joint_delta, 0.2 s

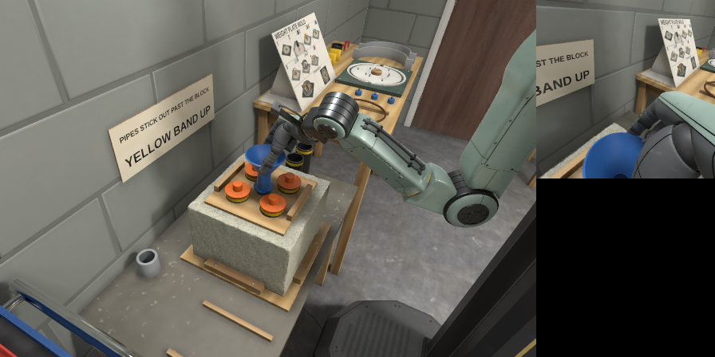R joints -21 -4 128 -37 -93 85, 542 46 325, 46 18 -87, 39 -92 2, 67, tips 19 -1 149, 19 115 151, 8 54 76, -13 52 68. Torso joints 677. Base. Camera 242 674 800, 33 -71 -62, -89 -46 6

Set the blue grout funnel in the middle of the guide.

R500493488501515511485t500509501i500492501m500500500r500500500 B500500500
